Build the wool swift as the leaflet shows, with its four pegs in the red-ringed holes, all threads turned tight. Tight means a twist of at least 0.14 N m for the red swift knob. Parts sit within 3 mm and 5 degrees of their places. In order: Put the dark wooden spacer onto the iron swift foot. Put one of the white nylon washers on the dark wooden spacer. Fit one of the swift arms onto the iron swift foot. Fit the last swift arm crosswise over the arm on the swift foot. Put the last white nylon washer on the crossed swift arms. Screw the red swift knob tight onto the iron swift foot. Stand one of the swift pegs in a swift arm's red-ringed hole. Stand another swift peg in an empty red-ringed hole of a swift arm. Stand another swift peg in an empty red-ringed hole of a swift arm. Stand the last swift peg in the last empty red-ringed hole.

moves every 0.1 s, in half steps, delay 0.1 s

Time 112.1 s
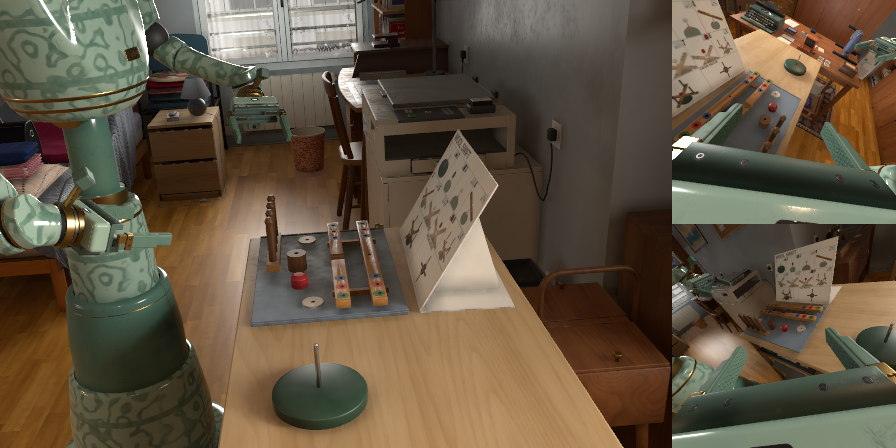C522 R415605516566533567567514427110e337540516 L451605645526548416407490466110e375551716

hold
B502499505
B506498519
B511496536
B516494551
B519493561
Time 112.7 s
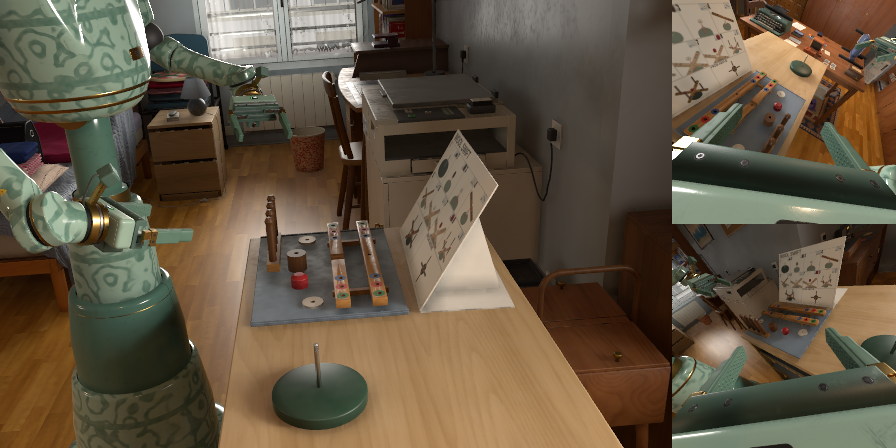C522 R425604519561533572572514432110e345540514 L452605650532547418409490459110e372551716

B521493565
B520494562
B517495554
B512496541
B507497524
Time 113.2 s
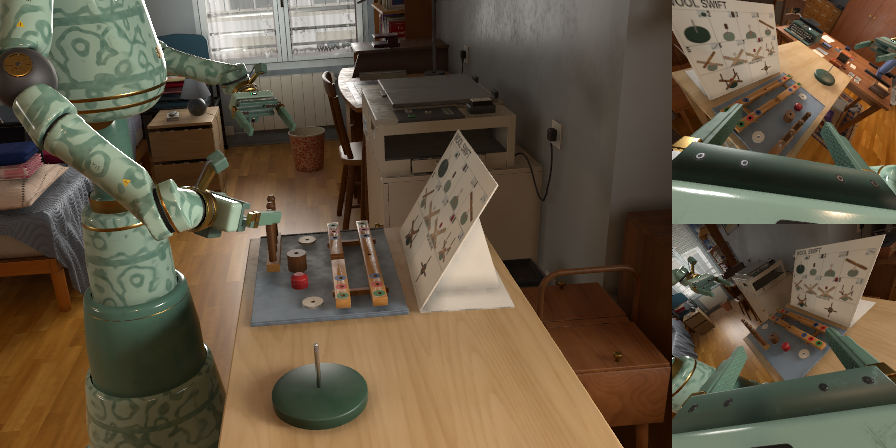C522 R459605533542533584586514451110e384540509 L454605667550548428421490439110e360551712

hold
hold
hold
hold
hold
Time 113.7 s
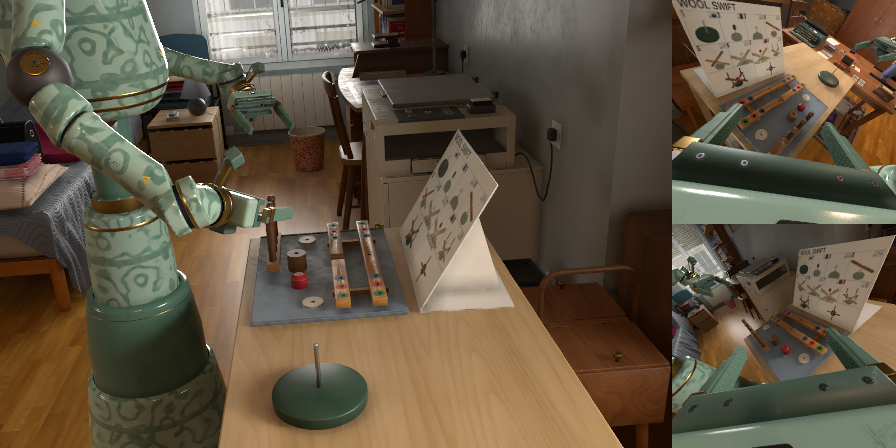C522 R460605534541533585587514452110e386540509 L454605668551547428422490438110e359551712

hold
hold
hold
hold
hold
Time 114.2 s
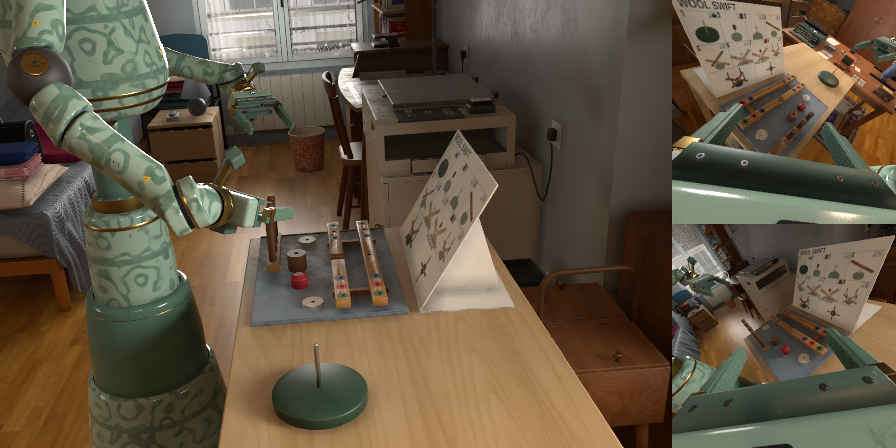C522 R460605534541533585587514452110e386540509 L454605668551547428422490438110e359551712

R500500500500500500460 L499488508
R500500500500500500460 L496472518
R500498500500500500460 L495448532
R498498501500500500488 L493428546
L493418553
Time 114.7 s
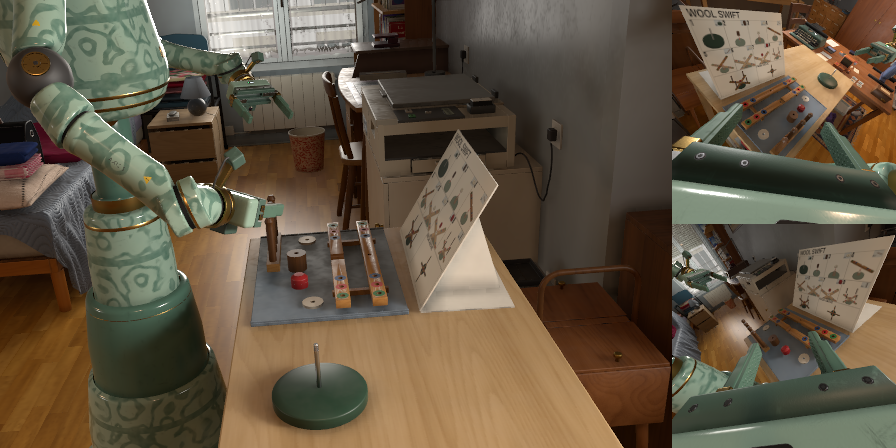C522 R460605534541533585587514452063e386540509 L453595674551548429422490438110e356547720

R500500500 L492414555
L492412555e483452556
L492412555e485450552
L493410556e488446553
L493410556e488442550
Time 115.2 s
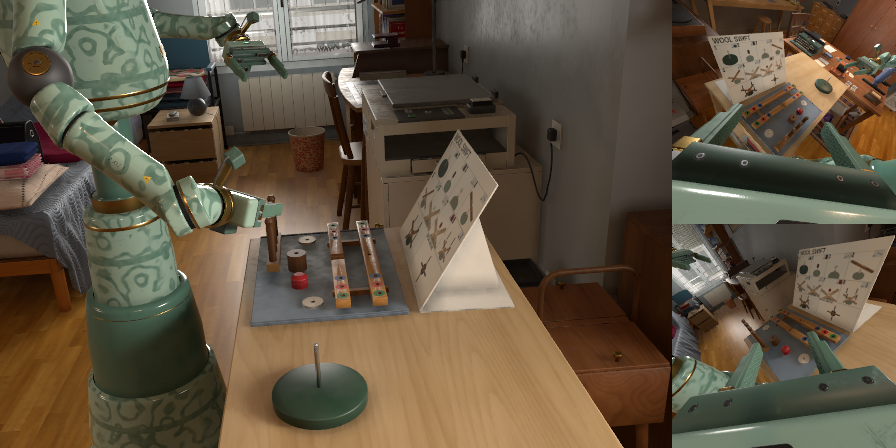C522 R460605534541533585587514452063e386540509 L451574688551548429422490438110e352536733

L493412556e488440547
L493416553e491442540
L494424548e492450532
L495436539e493460523
L497456528e495474514
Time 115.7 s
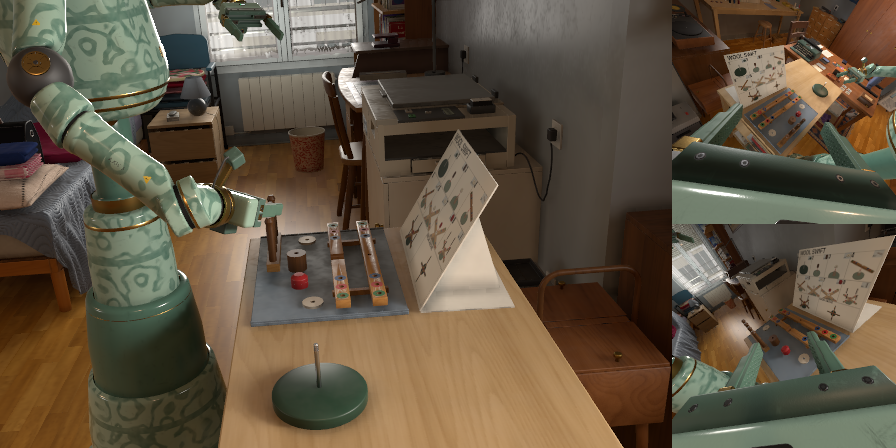C522 R460605534541533585587514452063e386540509 L449550702551548429422490438110e349519746

L498474517
L499488508
L500496503
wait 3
R501500502
R509498505500502500500
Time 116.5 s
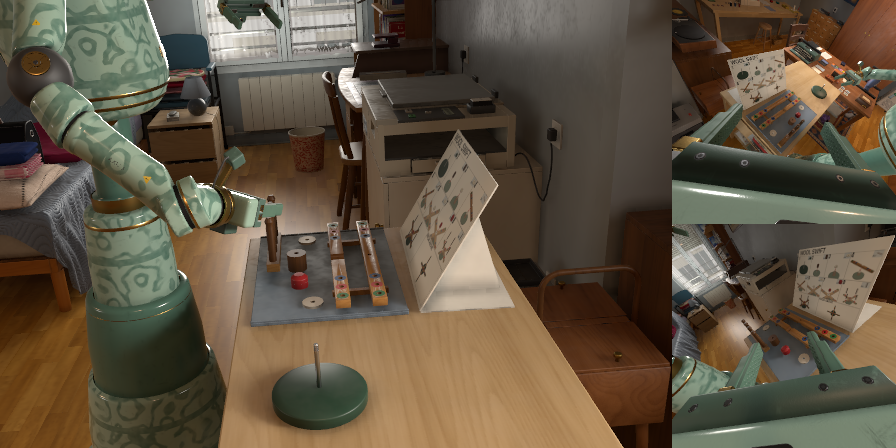C522 R460605534541533585587514452063e386540509 L449547705551547428422490438110e349516747

R520498512499504498500
R529498518500506497500e508502504
R538496523502510499500e512502503
R549494530502512499500e515502506
R558492536503514498500e517504509
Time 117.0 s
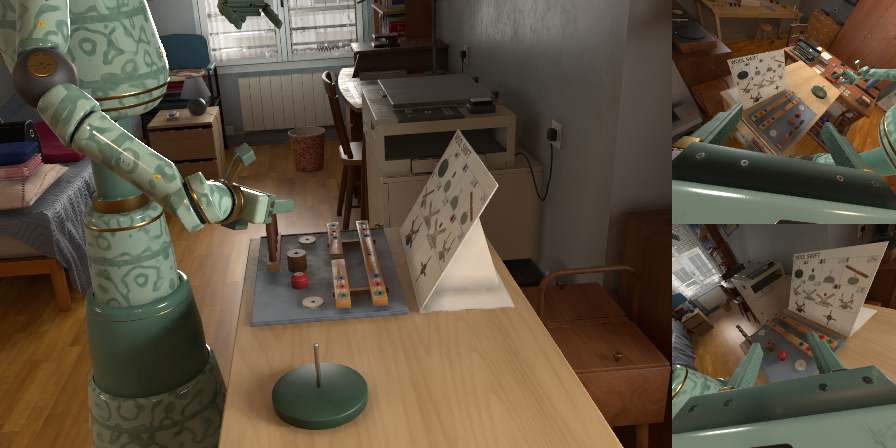C522 R466604538546532583584514448063e388541510 L449547705551547428422490438110e349517747

R565490541503518498500e520506510
R571486546504522499500e521506511
R577482549507524502500e525506513
R579480553509526505500e527506515
R579478555512528509500e529504515
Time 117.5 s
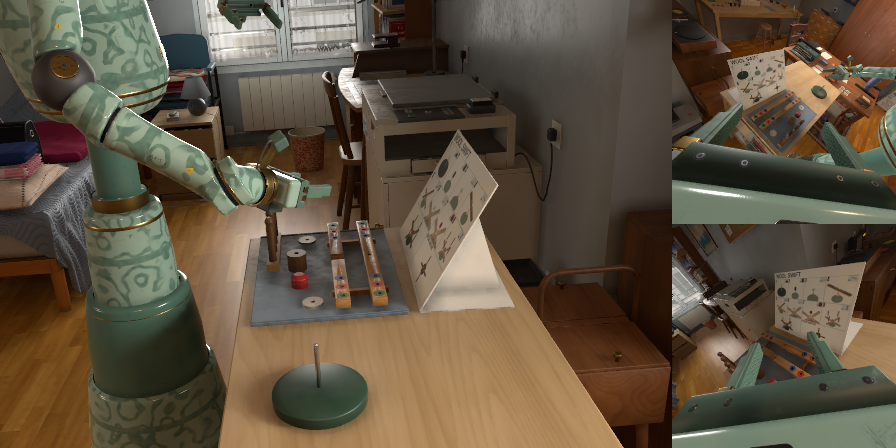C522 R485601549559529575575515435063e394543513 L449547705551547428422490438110e349516747

R577476559513530510500e532504515
R575476561514532515500e535502519
R569478560516534518500e536502520
R564478559516536521500e539500521
R557480557514536525500e539498521
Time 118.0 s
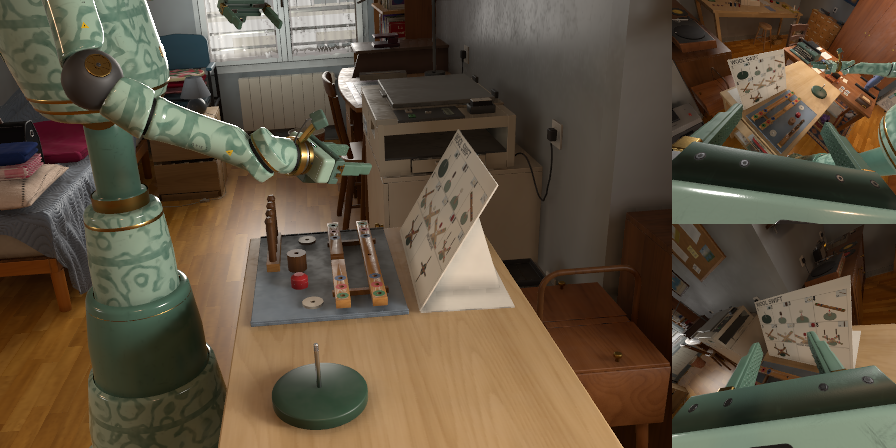C522 R506595565575528560551532420063e404543518 L449547705551547428422490438110e349516747

R547482557511534527500
R537486557508532529500e542496525
R524488557506528534500e542494525
R508492559501522537500e544490524
R492494562498514540500e544488524
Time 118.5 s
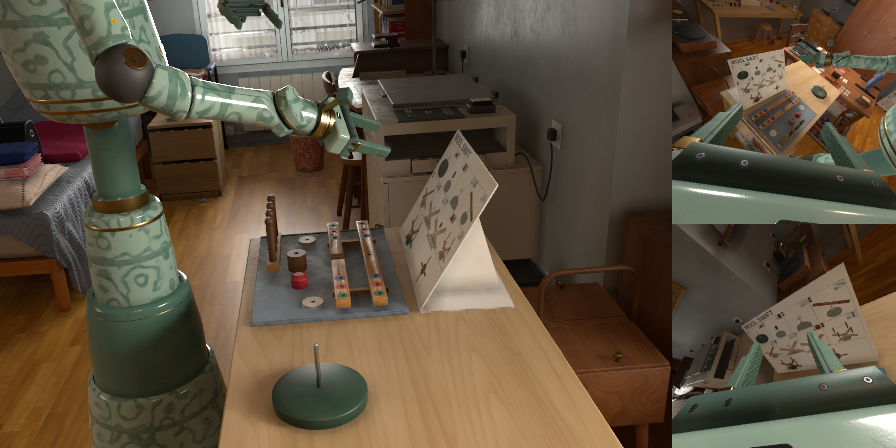C522 R518591581582543539515549414063e415543525 L449547705551547428422490438110e349517747

R478494566495508542500e544486527
R458492570490500546500e544486527
R443488570486492547500e544484527
R429484568483482544500e541482526
R421480561481476540500e539478528
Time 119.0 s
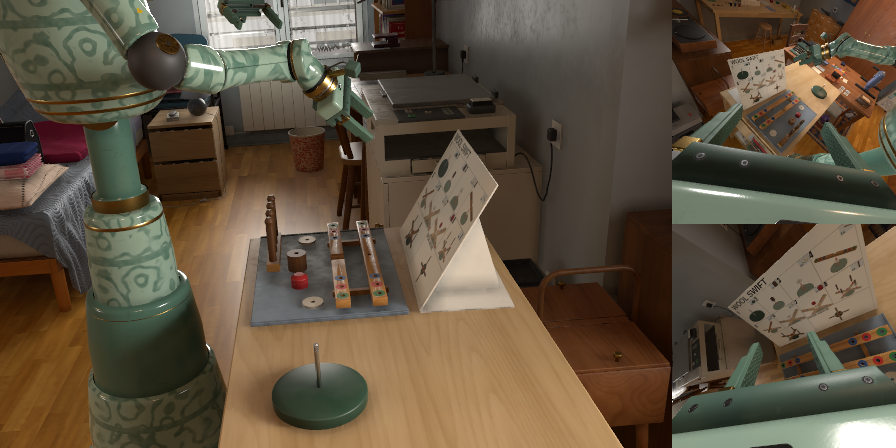C522 R508589601557576531491543410063e428538533 L449547705551547428422490438110e349517747

R417476550478472537500
R415472541476466534500
R417468530475462530500
R422466520474460525500
R429466512474460522500e528480523
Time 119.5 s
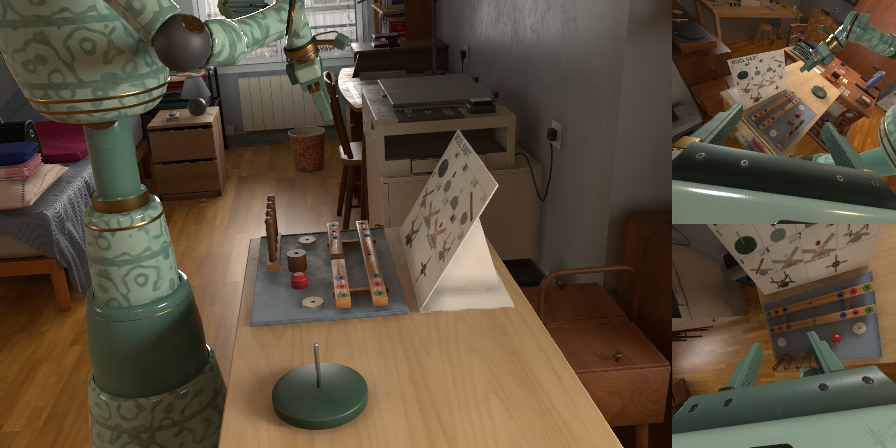C522 R486581613522594524509523403063e437532539 L449547705551547428422490438110e349516747

R438466505476460518500e523484523
R446466499478462514500e520484520
R455468494480464510500e519482515
R465472494483468508500e517484515
R474478492486472505500e514486512
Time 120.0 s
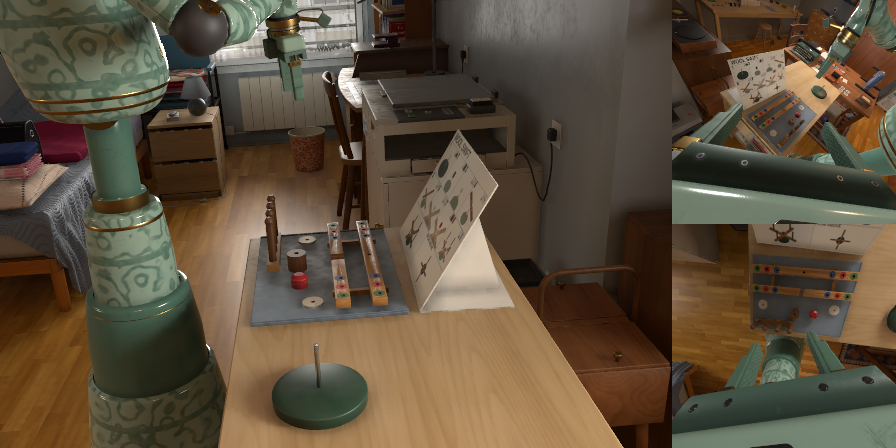C522 R472573614505599510538508408063e442529543 L449547705551547428422490438110e349517747

R479480493488476504500e512488509
R485486494490482503500e509490508
R490488497494488502500e506492508
R493494498496494501500e502496503
hold
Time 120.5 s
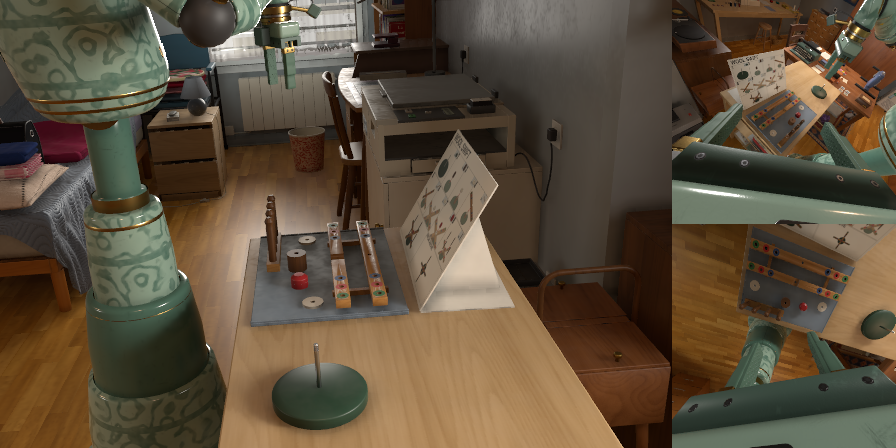C522 R467568613500600500556500417063e445525545 L449547705551547428422490438110e349516747

R500500500500500500500
R500498500
hold
hold
R500504500 L499502498
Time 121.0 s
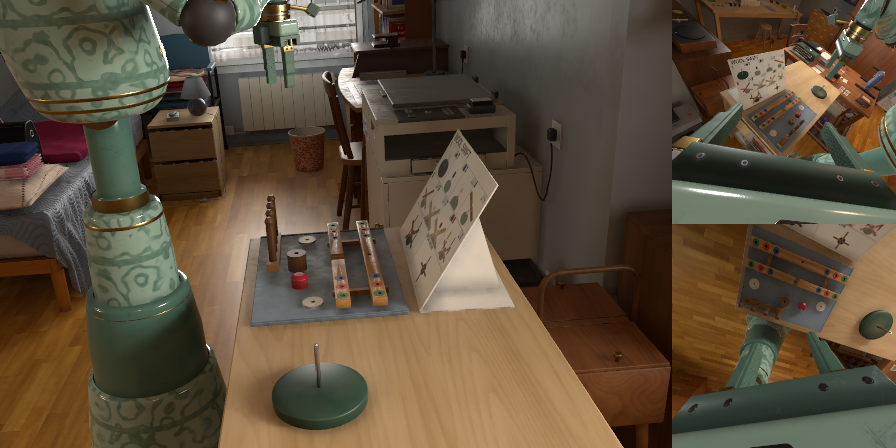C522 R467568613500600500556500417063e445525545 L449547705551547428422490438110e349516747

R500510500e508500497 L500510500e502498506
R499518498e512502493 L500518500e503502510
R499524498e512510493 L500524500e503510510
R500530500e509518495 L500528500e502518509
R500536500e509524495 L500536500e502526506
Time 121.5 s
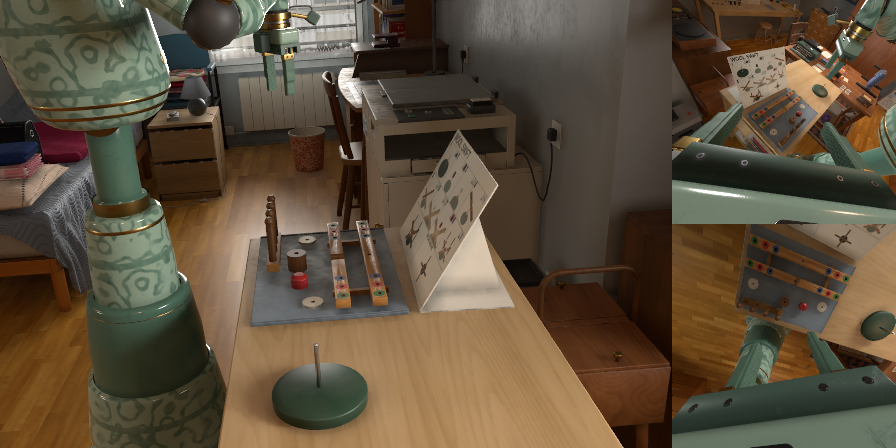C522 R467573613500600500556500417063e446527544 L449552705551547428422490438110e349517748

R499544498e506530495 L499544498e502530506
R499550498e505536496 L500550500e502534503
R500550500e503536498 L500550500e502536503
R500546500e504536499 L500546500e502536503
R500544500e504536499 L497544500e502536503
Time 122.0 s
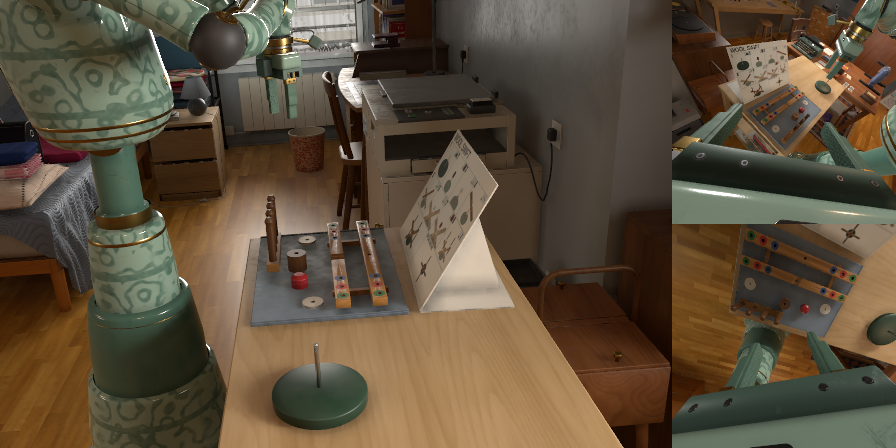C522 R467585613500600500556500417063e448535543 L449564705551547428422490438110e350526749

R499538498e506534498 L497538500e501536502
R499536498e506534498 L499536498e502536503
R500544500e504538499 L500544500e502538503
R500544500e504538499 L500544500e502538503
R500542500e506536498 L500542500e501538502
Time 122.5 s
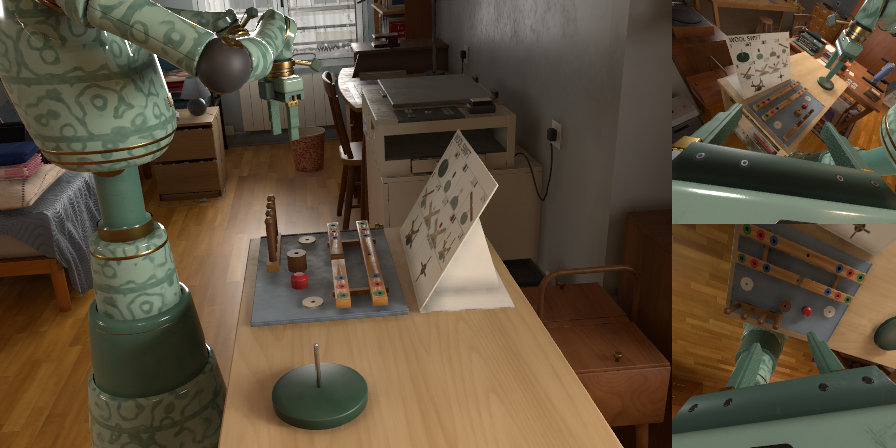C522 R467597613500600500556500417063e449545543 L449576705551547428422490438110e350536750

R499540498e506536498 L500540500e501538502
R499542498e506538498 L500542500e501538502
R500540500e507538499 L499540498e501538502
R500544500e507540499 L499542498e501540502
R500544500e506540498 L500544500e503542500
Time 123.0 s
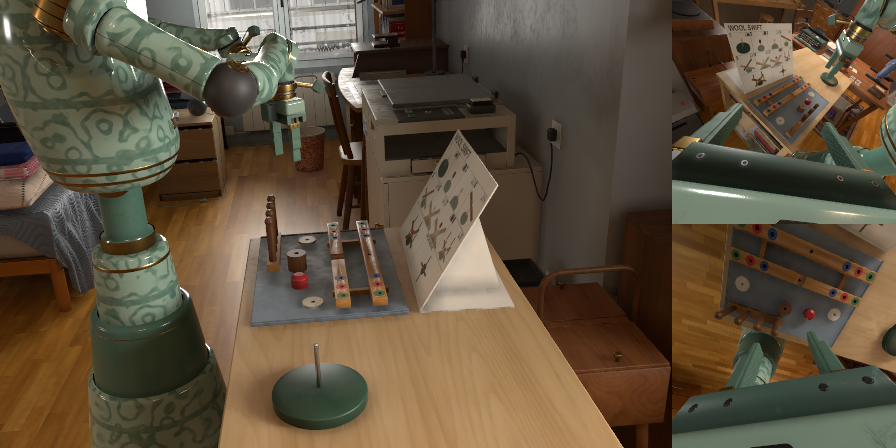C522 R467608613500600500556500417063e451555543 L449587705551547428422490438110e350546751

R499542498e506538498 L500544500e503540500
R499540498e507536499 L500540500e503538500
R500542500e507538499 L499542498e503538500
R500542500e507540499 L499540498e501540502
R500542500e507540499 L500542500e501542502
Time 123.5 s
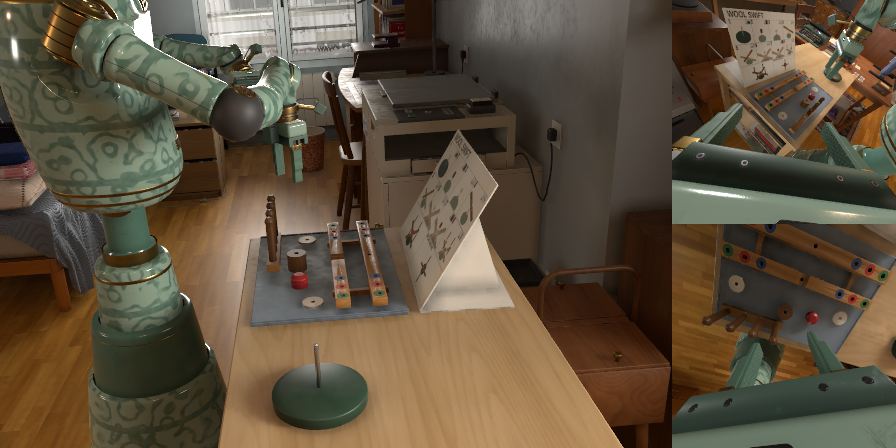C522 R467620613500600500556500417063e453566542 L449599705551547428422490438110e350557751

R500544500e507540499 L500544500e503542500
R500542500e507538499 L500542500e503540500
R499538498e509536498 L500538500e500538500
R497538500500500503500e509536498 L500538500e500540500
R500540500e510538500 L499540498e502540499
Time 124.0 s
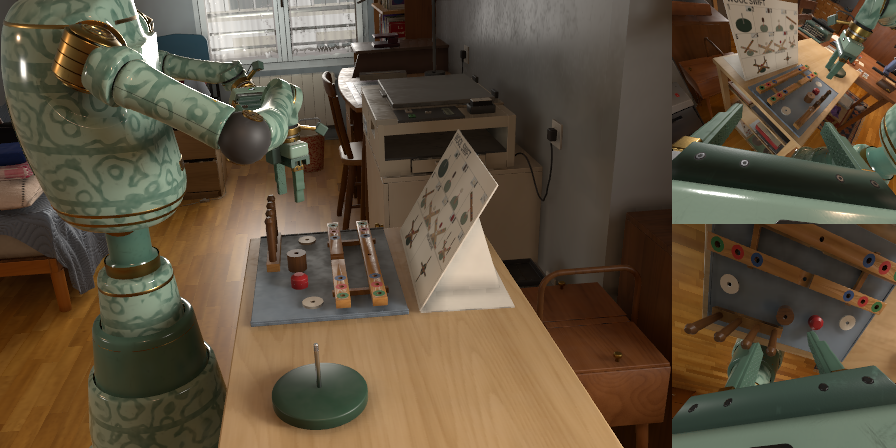C522 R466633613500600500556500417063e455578542 L449612705551547428422490438110e351570751

R500544500500500500500e509540498 L499544498e502542499
R499542498e509540498 L500542500e502542499
R500540500e510538497 L498540501e502540499
R500540500e512536499 L497540500e502540499
R500542500e512536499 L499540498e502542499
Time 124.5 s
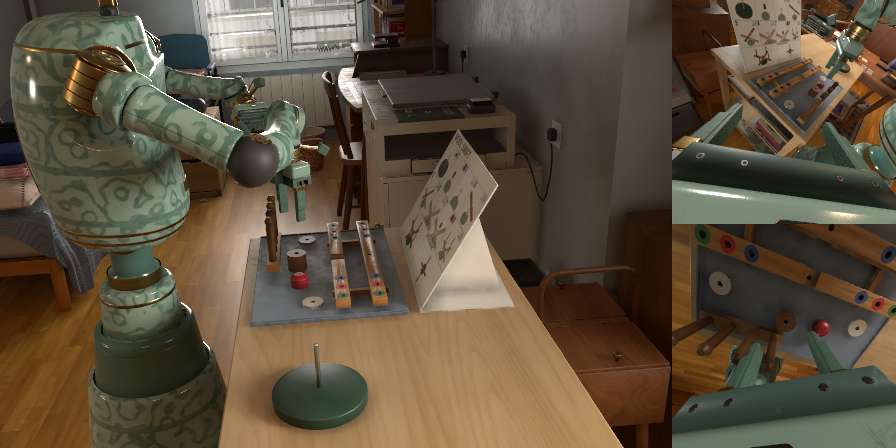C522 R467643613500600500556500417063e457587541 L449622705551547428422490438110e351579751

R499540498e512536499 L500540500e502542499
R499540498e512536499 L500540500e502542499
R500538500e514534499 L499538498e502540499
R500534500e517532499 L499534498e499540498
R500526500e517526499 L500528500e499536498
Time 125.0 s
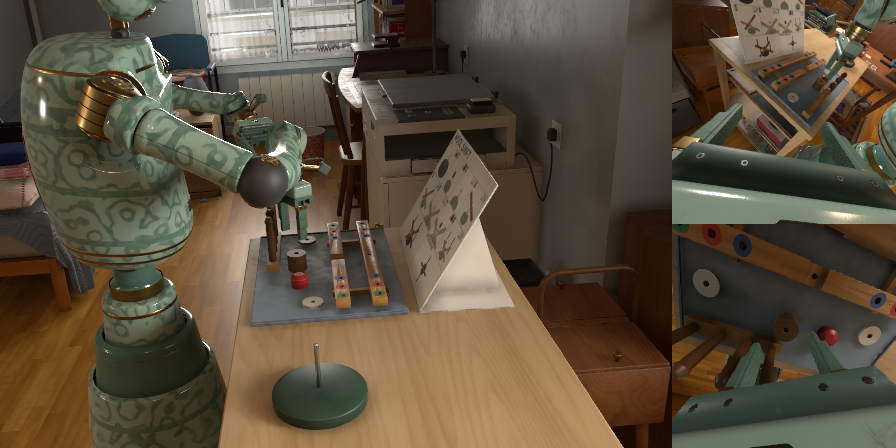C522 R467655613500600500556500417063e462598541 L449634705551547428422490438110e350592750

R499518498e513516500 L500518500e499526498
R499512498e507506499 L497510500e500514500
Re503498500 Le500504500
hold
hold
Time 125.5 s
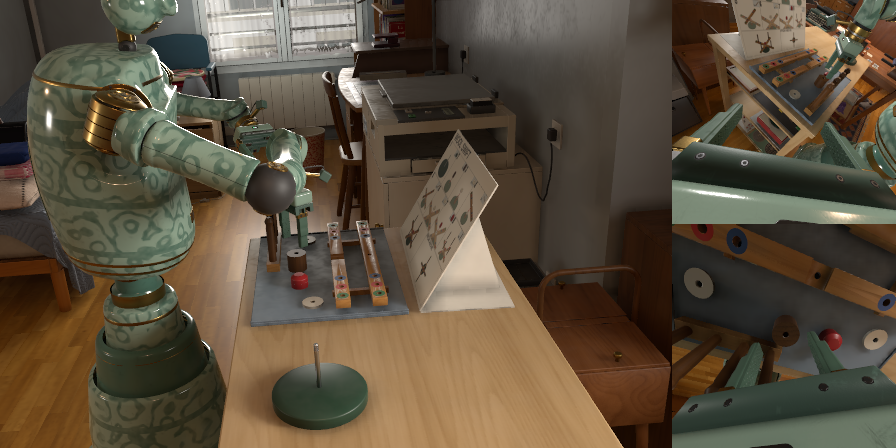C522 R467657613500600500556500417063e464600541 L449636705551547428422490438110e350595750

hold
hold
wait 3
R503516500
R507534499
R507548499500500497500
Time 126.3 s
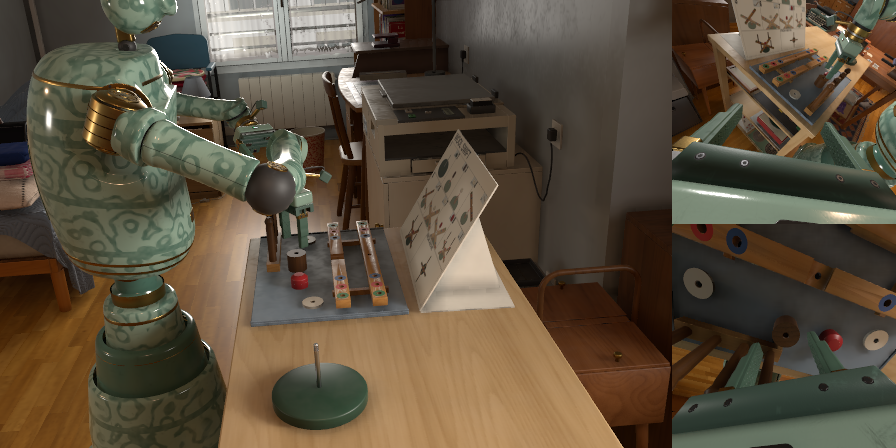C522 R467659613499600500556500417063e463600541 L449636705551547428422490438110e350595750

R503554500
R500544500
R500528500
R500512500
hold
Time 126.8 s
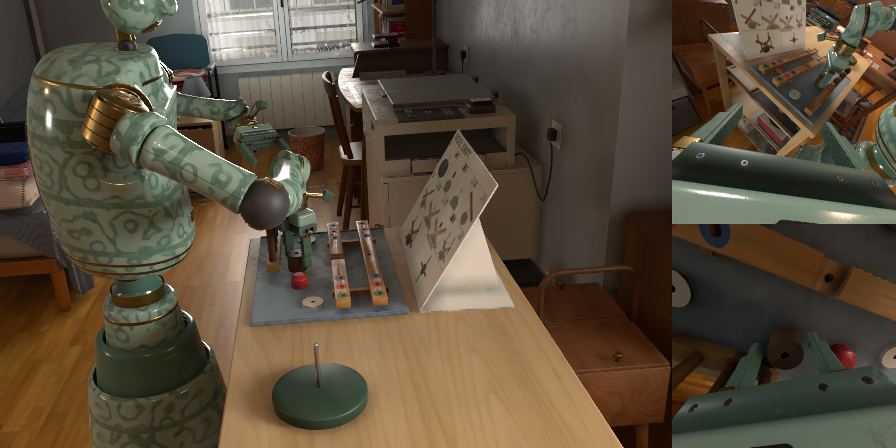C522 R468670613501600500556500417063e460607542 L449636705551547428422490438110e350595750

hold
R499498498500500500460
R499500498500500500460
R500500500500500500460
R500500500500500500490
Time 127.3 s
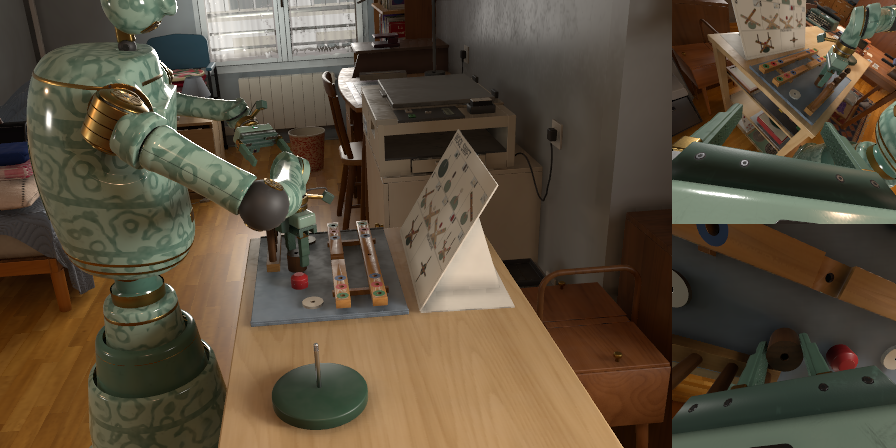C522 R468671613501600500557500417043e460608541 L449636705551547428422490438110e350595750

R500498500500500500490
R499484498500500500490
R501466494
R508448474500508500500
R515440448500516500500
R523454422500522500500
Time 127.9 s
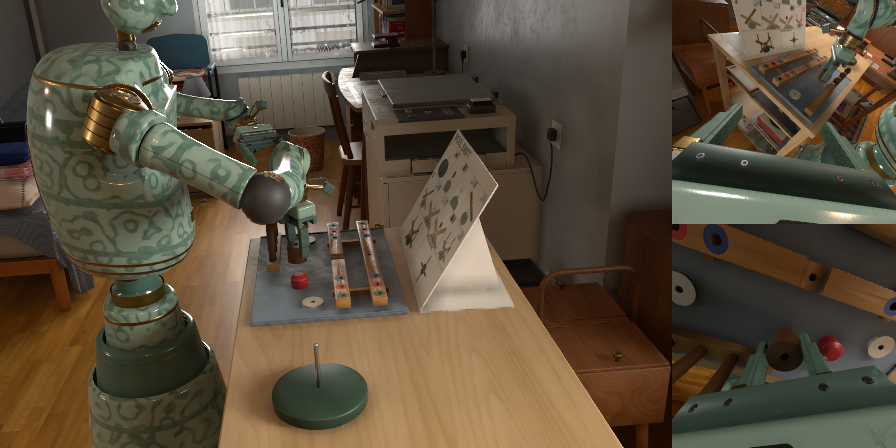C522 R469662609501600500553500415043e461603539 L449636705551547428422490438110e350595750

R527472405498526501500
R531482397498530501500
R531486397500532500500
R529486397500530500500
R526484396498530501500
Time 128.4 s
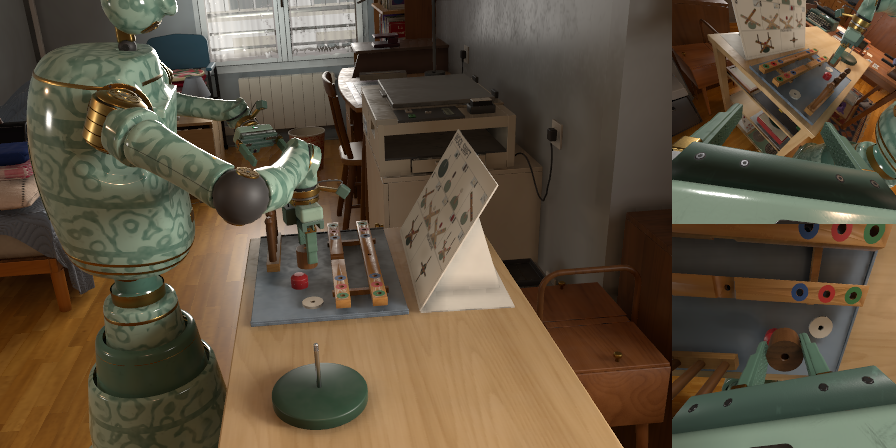C522 R476656583501600500529500404043e454594517 L449636705551547428422490438110e350595750

R525484395498532501500
R520486396500532500500
R513484396500530500500
R508484393500532500500
R503484394500532500500
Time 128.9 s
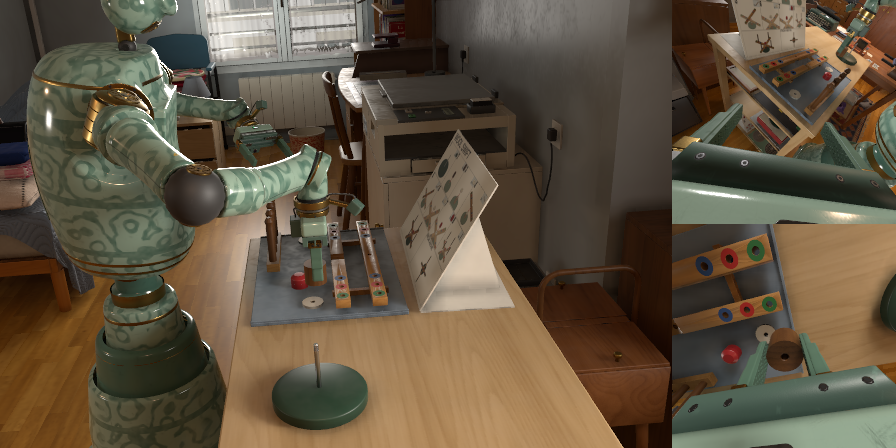C522 R481651555500600500501500400043e439587499 L449636705551547428422490438110e350595750

R499484394498532501500
R495484392498532501500
R490484393499532498500
R485484395499532498500
R480484396498532501500
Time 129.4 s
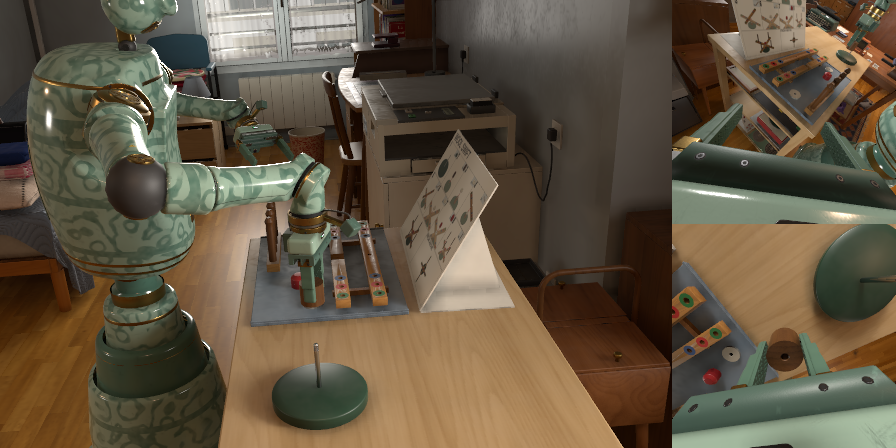C522 R480647526501600500471500404043e422578488 L449636705551547428422490438110e350595750

R480484396498532501500
R481484398500532500500
R483486409500528500500
R484488424500524500500
R488492449500516500500
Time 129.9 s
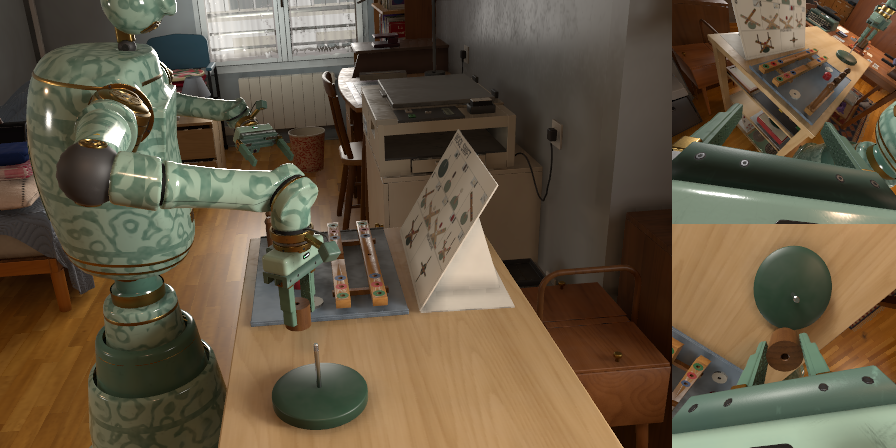C522 R475643499500600500445500416043e407570484 L449636705551547428422490438110e350595750

R494494469498510501500
R496498485
hold
hold
R500498500
R503498500
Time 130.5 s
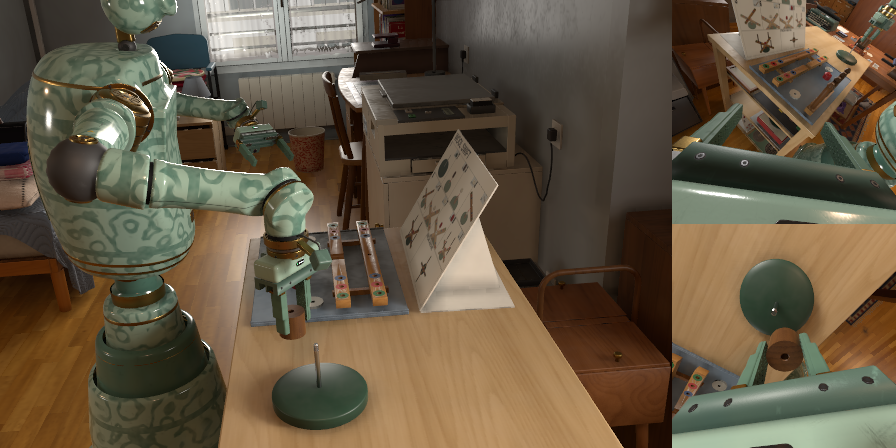C522 R473642493500600499440499420043e404569484 L449636705551547428422490438110e350595750

R511500494
R522500486
R536500477
R543502474
R532506480
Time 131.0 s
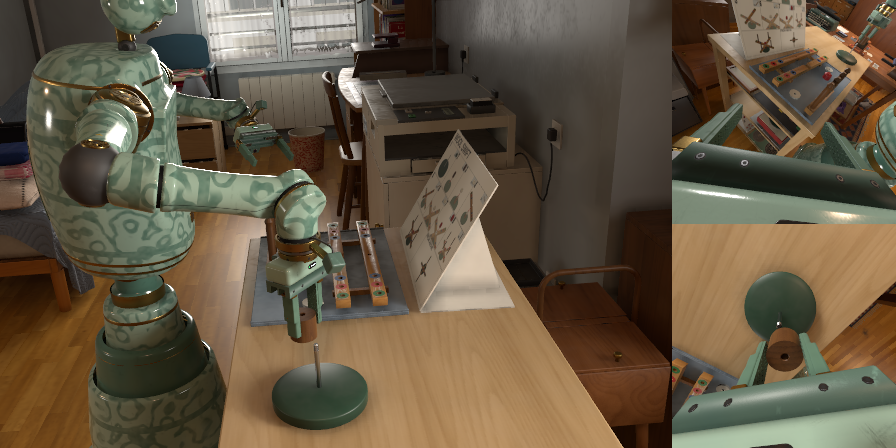C522 R479643490500600500440500420043e408571484 L449636705551547428422490438110e350595750

R519506488499500498500
hold
hold
R499500498
hold
hold
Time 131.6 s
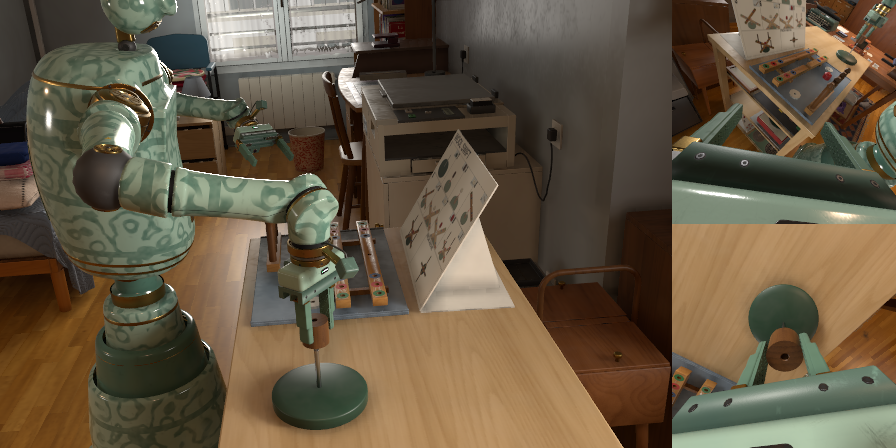C522 R483644487500600499440500420043e412573485 L449636705551547428422490438110e350595750

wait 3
R500500503
R499502506
R499506506
R500510503
R500510500
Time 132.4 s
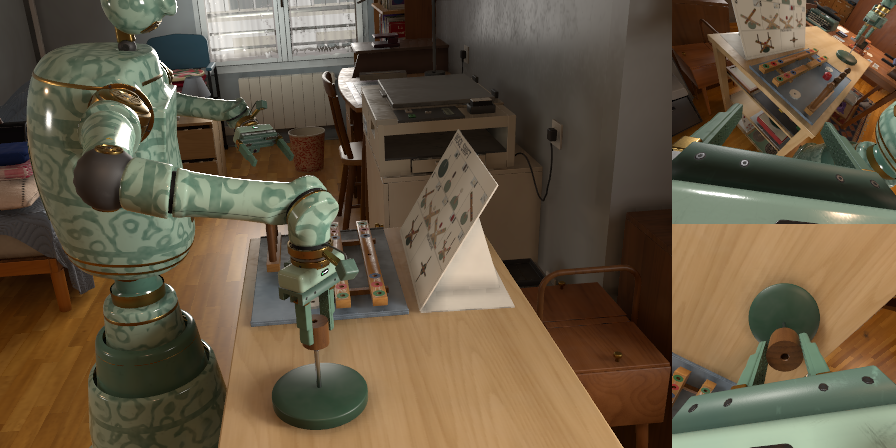C522 R483645488500600499440500420043e413573485 L449636705551547428422490438110e350595750

R500508500
R500506500
hold
hold
hold
R500512500
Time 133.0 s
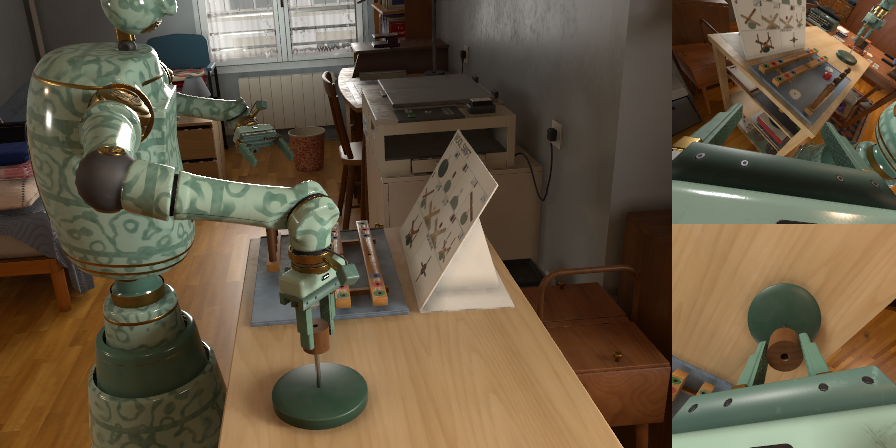C522 R483647488500600499440499420043e413574485 L449636705551547428422490438110e350595750

R500526500
R499538498
R500546500
R500546500
R500546500
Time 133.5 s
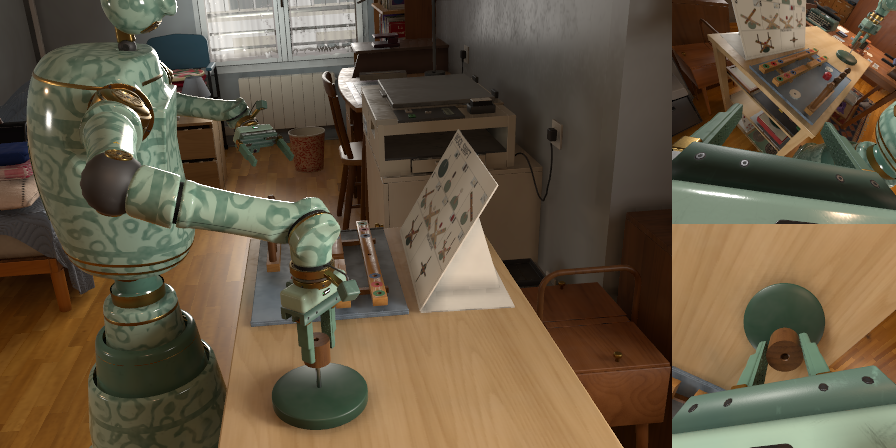C522 R483654488500600499440499420043e415576486 L449636705551547428422490438110e350595750

R500544500
R500538500
R500526500
R500514500
R500508500
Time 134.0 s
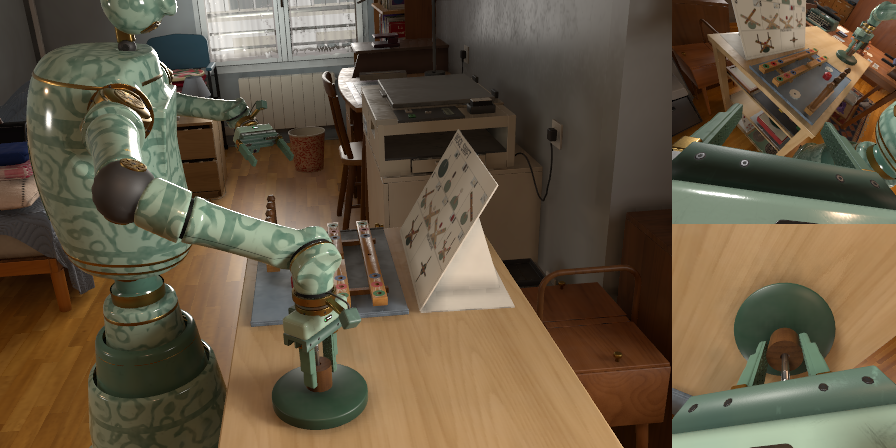C522 R483665488500600499440500420043e418580487 L449636705551547428422490438110e350595750

hold
hold
R500502500501500502520
hold
hold
